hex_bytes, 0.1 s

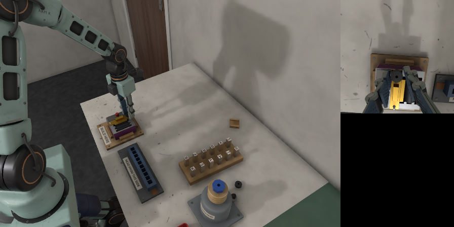R -221 694 708, -2 100 0, 74 1 -67, 29. Base. Camera 779, -4 71 70, 100 6 0

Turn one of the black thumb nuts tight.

8088098027E87FB630E30800800800
